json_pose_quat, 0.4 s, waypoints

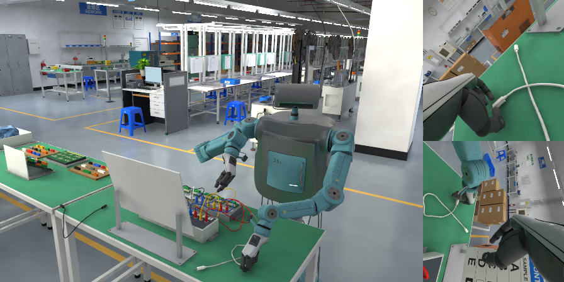R 576 -109 262, 41 -40 -82, 70 71 0, 14, tips 15 26 125, 15 67 126, 6 43 74. L 653 89 5, 0 0 -100, -100 3 0, 10, tips 18 -29 107, 18 -65 108, 6 -43 74. Base. Camera 1626 588 832, -79 -55 -28, -57 82 1
{"right": {"position": [0.576, -0.109, 0.262], "rotation": [0.280, 0.360, 0.882, -0.113], "gripper": 0.014, "thumb": [0.015, 0.026, 0.125], "index": [0.015, 0.067, 0.126], "middle": [0.006, 0.043, 0.074]}, "left": {"position": [0.653, 0.089, 0.005], "rotation": [0.002, 0.697, -0.717, -0.001], "gripper": 0.010, "thumb": [0.018, -0.029, 0.107], "index": [0.018, -0.065, 0.108], "middle": [0.006, -0.043, 0.074]}, "base": [0.000, 0.000, 0.000]}

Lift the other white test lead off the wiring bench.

{"right": {"position": [0.576, -0.108, 0.262], "rotation": [0.275, 0.363, 0.883, -0.115], "index": [0.016, 0.067, 0.125], "middle": [0.006, 0.044, 0.074]}, "left": {"position": [0.653, 0.089, -0.004], "rotation": [0.002, 0.698, -0.716, 0.000]}}
